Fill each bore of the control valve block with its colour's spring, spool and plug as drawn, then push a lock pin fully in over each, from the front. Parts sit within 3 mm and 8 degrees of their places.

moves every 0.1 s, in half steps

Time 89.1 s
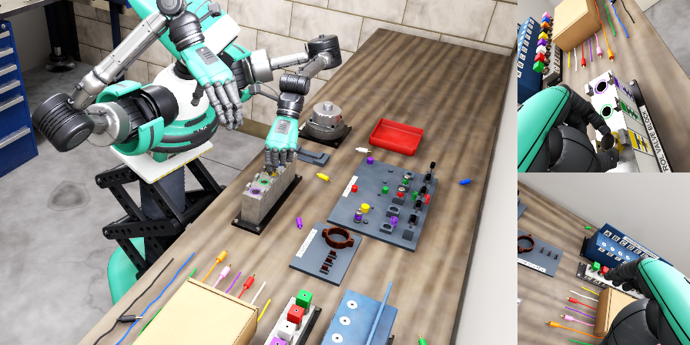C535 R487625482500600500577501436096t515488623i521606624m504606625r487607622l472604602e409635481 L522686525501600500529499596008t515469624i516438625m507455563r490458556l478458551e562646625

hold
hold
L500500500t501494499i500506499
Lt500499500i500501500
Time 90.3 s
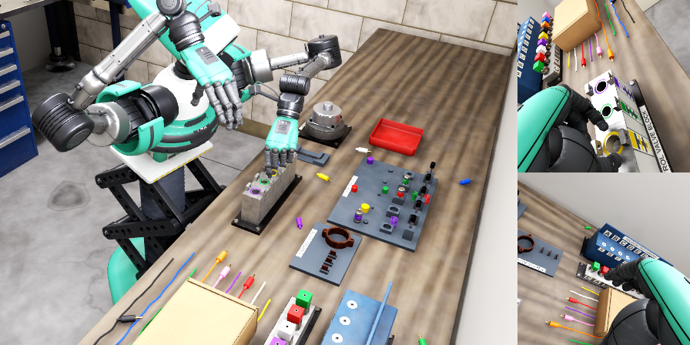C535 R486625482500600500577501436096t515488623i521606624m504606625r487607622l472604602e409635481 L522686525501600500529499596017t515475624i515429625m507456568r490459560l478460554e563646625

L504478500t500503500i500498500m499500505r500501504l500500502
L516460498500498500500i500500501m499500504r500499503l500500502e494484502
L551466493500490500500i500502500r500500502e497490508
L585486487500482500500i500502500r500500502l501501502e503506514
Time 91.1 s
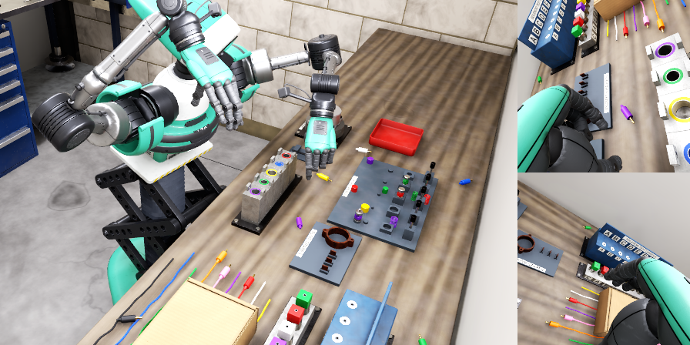C535 R487625482499600500577501436096t515488623i521606624m504606625r487607622l472604602e409635481 L548684521500600501507499600021t515478624i515428625m506456574r490460566l479461559e563647628

L604534486499468498500
L602536487499470498500
L602540487499472498500
L602538485497472499500e503514481
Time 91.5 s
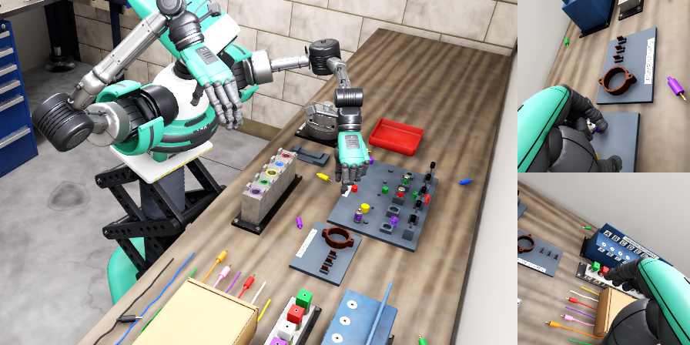C535 R486625482500600500577501436096t515488623i521606624m504606625r487607622l472604602e409635481 L570692518500600500484499599021t515478624i515428625m506456574r490460566l479461559e564651626

L592538487499474498500
L575538489499478498500
L545536493500486500500
L516530498
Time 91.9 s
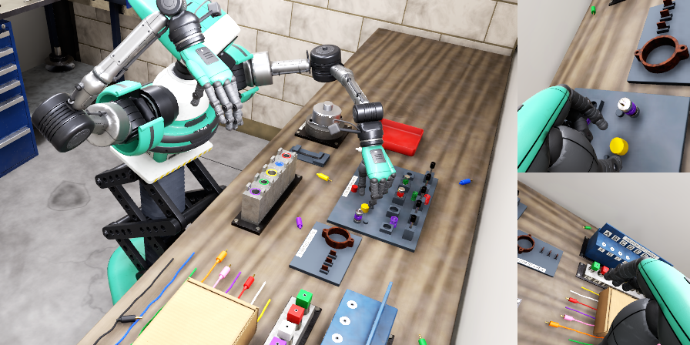C535 R487625482500600500577501436096t515488623i521606624m504606625r487607622l472604602e409635481 L586700516499600500469500595021t515478624i515428625m506456574r490460566l479461559e564654622

L502518499499500498500
hold
hold
hold
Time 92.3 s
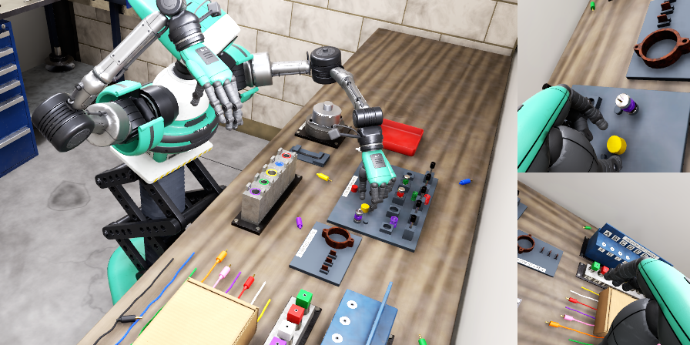C535 R486625482500600500577501436096t515488623i521606624m504606625r487607622l472604602e409635481 L586702515500600500469500595021t515478624i515428625m506456574r490460566l479461559e565655622

hold
L498510501t500497500i500503500
L496518501t500495500i500505500
L497518503i500505500
L498510501t500495500i500506500
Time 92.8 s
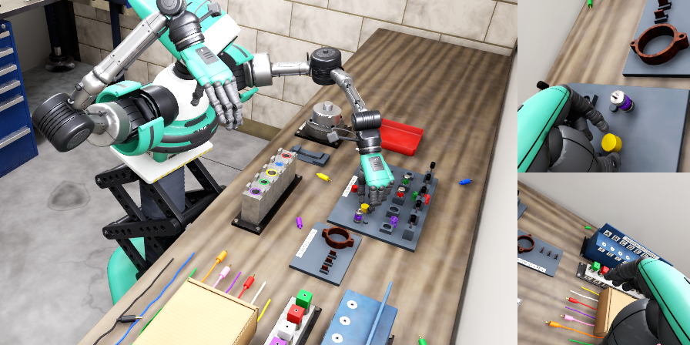C535 R487625482500600500577501436096t515488623i521606624m504606625r487607622l472604602e409635481 L586705516500600500469500595015t515474624i515432626m506456574r490460566l479461559e565656623

L500504500t500496500i500506500
Lt500496500i500506500
Lt500496500i500506500
Lt500498499i500504499
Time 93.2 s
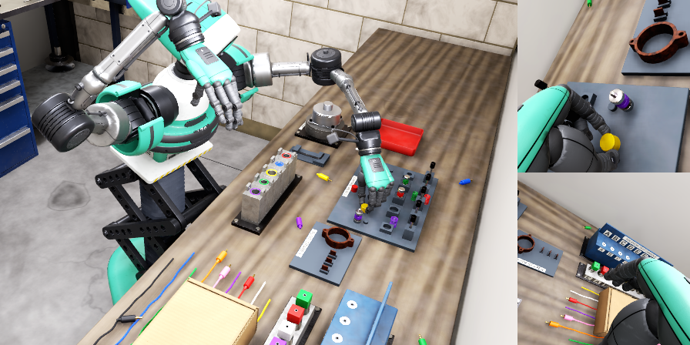C535 R486625482500600500577501436096t515488623i521606624m504606625r487607622l472604602e409635481 L586706515500600500469500595009t515470625i515437626m506456574r490460566l479461559e565656622

Lt501492498i501509497m500500498r500500498l500499499
Lt502486496i503514495m500500497r500500497l500500497
L498494501t502484495i503514495r500500497l501500497
L492474501t502483495i503515495m500500497r500500497l501499497
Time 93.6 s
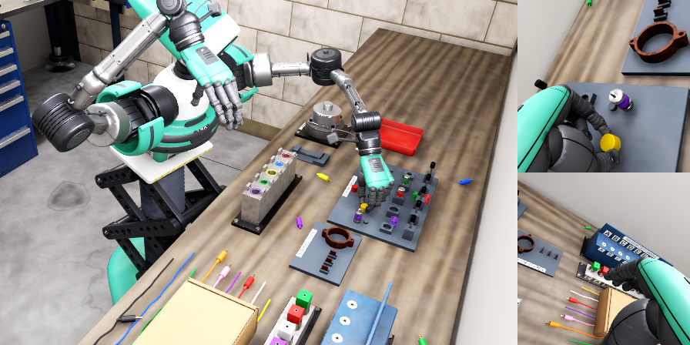C535 R487625482500600500577501436096t515488623i521606624m504606625r487607622l472604602e409635481 L586706516500600500469500595007t515470624i516439625m506456572r490460564l479461557e565656623

L482454503498504501500m500500497r500500497l501499498e497480508
L449446507498514501500i501515495m500500497r500500497l500500498e496474512
L415448513500524500500m500500497r500500497l500500498e496474521
L396452516502528499500
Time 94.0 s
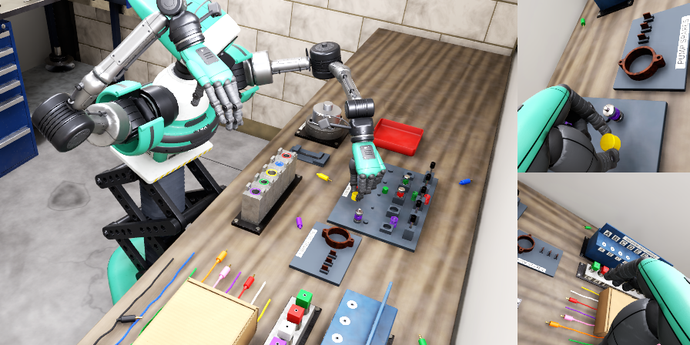C535 R487625482499600500577501436096t515488623i521606624m504606625r487607622l472604602e409635481 L578697517500600499476501597007t515469624i516439625m506456568r490460560l479460554e564652626

L394450515500530500500m500500497r500499498l500499498
L394454515501530502500
L396454514501532502500m500500497r500499498e494480507
L396454514501534502500
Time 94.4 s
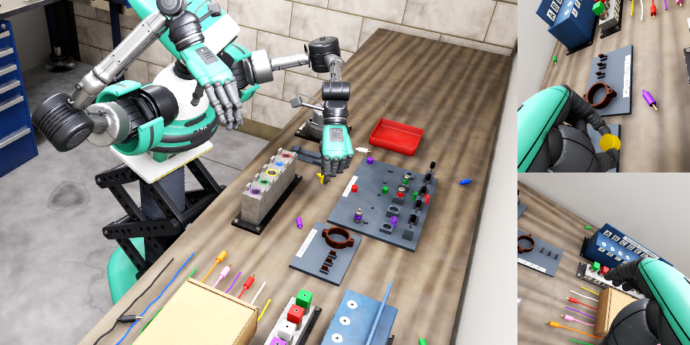C535 R487625482499600500577501436096t515488623i521606624m504606625r487607622l472604602e409635481 L554686520500600500500500600007t515469624i515439625m506456565r490459557l479459552e563648628

L394454515500536500500m500499498r499499499l500499499
L394462515503530501500
L399468512501524502500e493482488
L410490512501520502500r500498499e494484490
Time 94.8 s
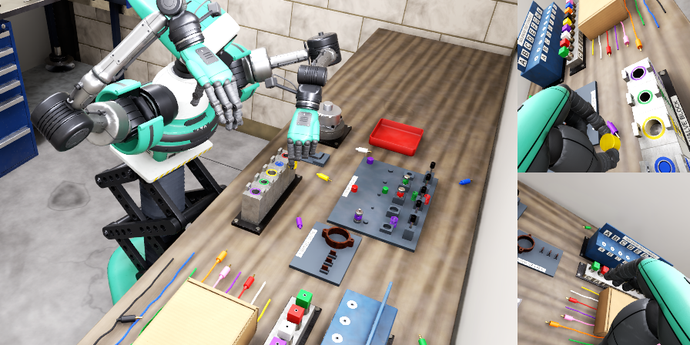C535 R486625482499600500577501436096t515488623i521606624m504606625r487607622l472604602e409635481 L535679523501600500519500598008t515469624i515439625m506455563r490458557l478458551e562644627

L425516511500518500500
L455528507
L484532504501504502500
L500518500
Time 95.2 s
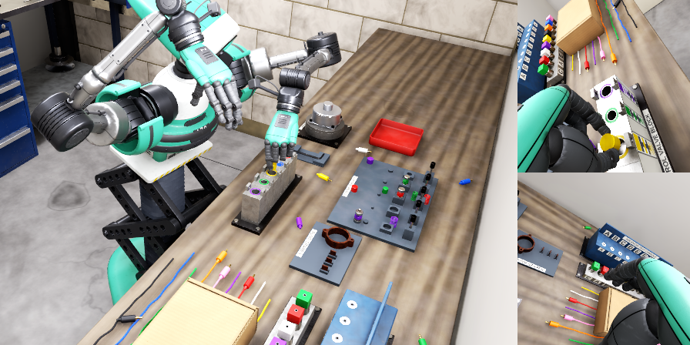C535 R486625482500600500577500436096t515488623i521606624m504606625r487607622l472604602e409635481 L522683525501600500529500596008t515469624i515439625m506455563r490457556l478458551e562644625

hold
L500500500
hold
hold
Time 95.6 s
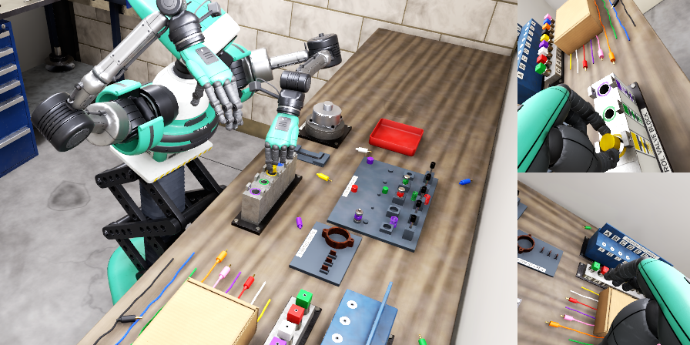C535 R486625482500600500577501436096t515488623i521606624m504606625r487607622l472604602e409635481 L522684525500600500529500596008t515469624i515439625m506455563r490457556l478458551e562645625

L500504500
L500508500
L498512501
L499512503
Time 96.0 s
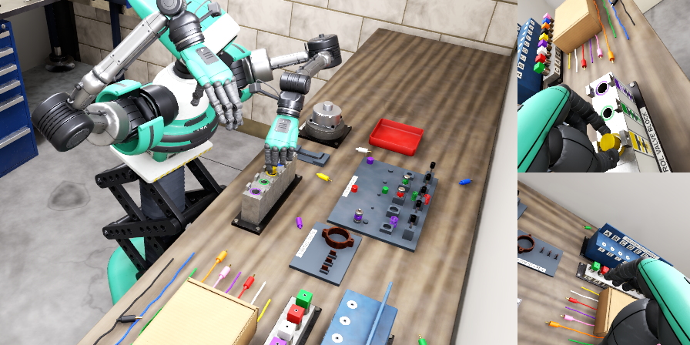C535 R487625482500600500577501436096t515488623i521606624m504606625r487607622l472604602e409635481 L522685525500600500529500596008t515469624i515439625m506455563r490457556l478458551e562646625

L501508502
L500504500
hold
hold
Lt502488496i502512496
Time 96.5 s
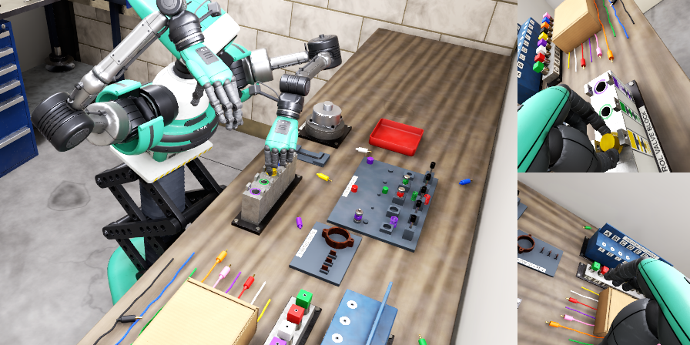C535 R486625482500600500577501436096t515488623i521606624m504606625r487607622l472604602e409635481 L522686525500600500529500596008t515469624i515439625m506455563r490457556l478458551e563646625

L498498501t501496499i501504499
Lt500501500i500499500
Lt500501500i500499500
Lt500502500i500498500
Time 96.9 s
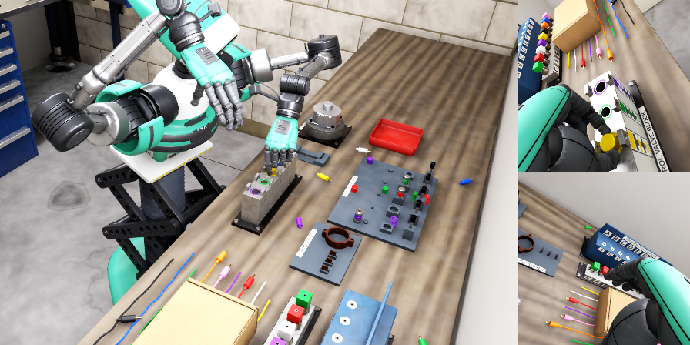C535 R486625482500600500577501436096t515488623i521606624m504606625r487607622l472604602e409635481 L522686525500600500529500596010t515471624i515437626m506455563r490457556l478458551e563646625

Lt500502500i499498500
Lt500505500i499494500m500500502r500501501l500501501
Lm500499504r500501502l500500503
Li500496500m500501505r500502506l500501503
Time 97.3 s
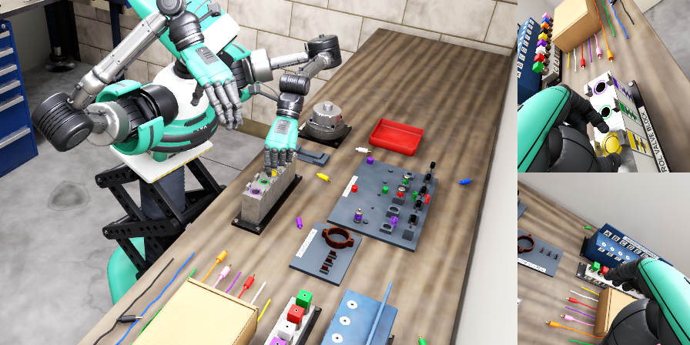C535 R486625482500600500577501436096t515488623i521606624m504606625r487607622l472604602e409635481 L522686525500600500529500596017t514476624i515432626m506455565r490458557l478459552e563646625

Lm500502507r500501504l501502506
L502496499i500499500r500501506
L510478498500498500500m500500505r500501505l500500503
L523464493500494500500m500500502r500501503l500500502
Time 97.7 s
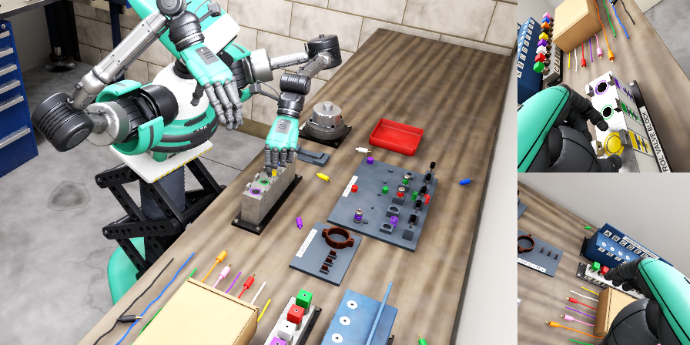C535 R486625482500600500577501436096t515488623i521606624m504606625r487607622l472604602e409635481 L523684525500600500529500596019t514477624i515429626m506457572r490460564l478461558e562646625

L556478480500484500500m500500502r500500502e496488500
L588502467500472500500
L607518461499466498500
L609520461499466498500
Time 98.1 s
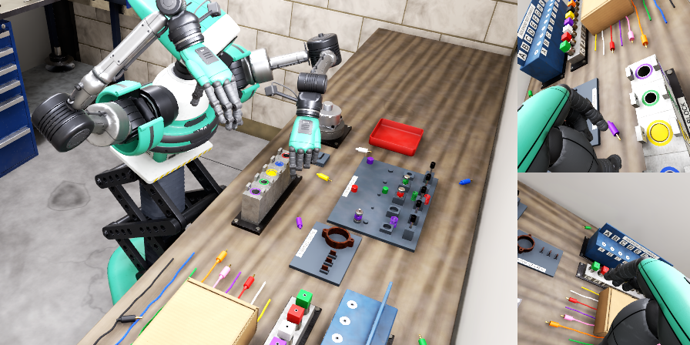C535 R486625482500600500577501436096t515488623i521606624m504606625r487607622l472604602e409635481 L539683519500600500512500599019t514477624i515429626m506457574r490460566l478461559e562645624

L607522461500466500500m500500501e501508480
L607520461499466498500e498504475
L609520461499466498500e497504471
L607522461499466498500e497506465
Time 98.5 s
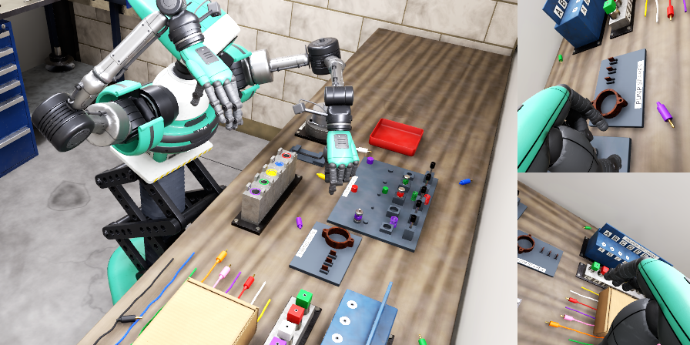C535 R486625482500600500577500436096t515488623i521606624m504606625r487607622l472604602e409635481 L561687510500600500488499599019t514477624i515429626m506457574r490460566l478461559e562647619

L600524464497468499500
L587526469499472498500
L555530480499484498500
L520530492499494498500
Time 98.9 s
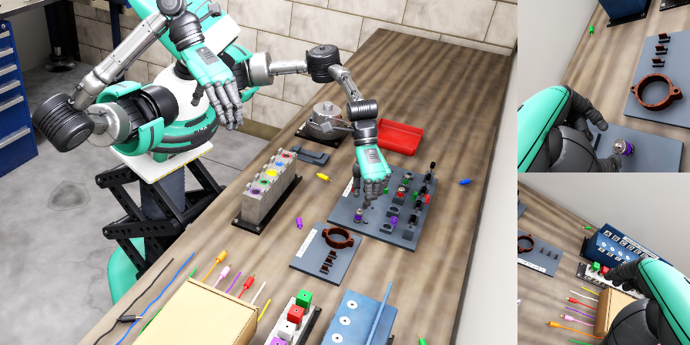C535 R487625482500600500577501436096t515488623i521606624m504606625r487607622l472604602e409635481 L578692504499600500470500595019t514477624i515429626m506457574r490460566l478461559e561650611

L502520499
hold
hold
hold
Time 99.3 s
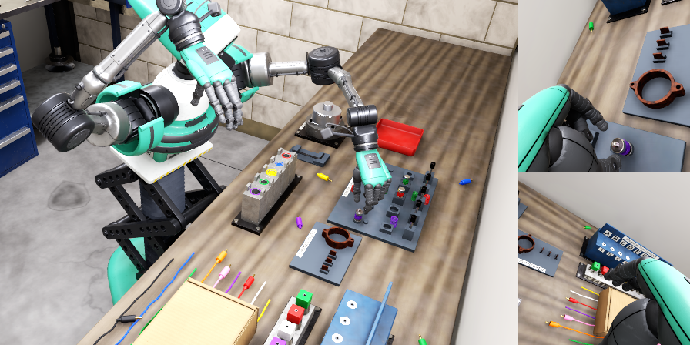C535 R486625482500600500577501436096t515488623i521606624m504606625r487607622l472604602e409635481 L579695504500600500469500595019t514477624i515429626m506457574r490460566l478461559e562651611

L500518500t500495500i500507500
L500534500
L498532501t500495500i500507500
L498518501t501496500i501507500
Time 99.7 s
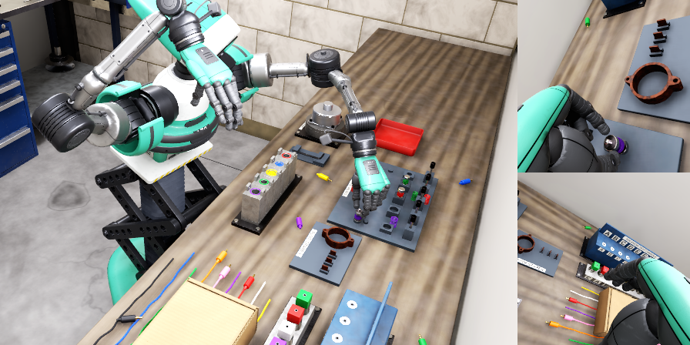C535 R486625482500600500577501436096t515488623i521606624m504606625r487607622l472604602e409635481 L579700504500600500469500595011t515473624i515435626m506457574r490460566l478461559e562653612

Lt501496500i501507500
Lt500496500
Lt500497499i501505498
Lt500493498i501509497m500500498r500500498l501500499
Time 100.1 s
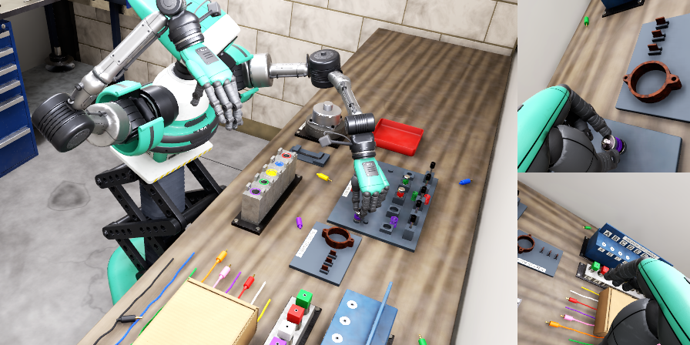C535 R486625482500600500577501436096t515488623i521606624m504606625r487607622l472604602e409635481 L579701504500600500469500595007t515470625i516439626m506457574r490460566l478461559e562653612

Lt501489496i502513495m500500497r500500497l501500497
Li502512496m500500497
L498494501t502487497i502513496m500500497r500500497l501500497e497490499
L492474501500502500500i502512496m500500497r500500497
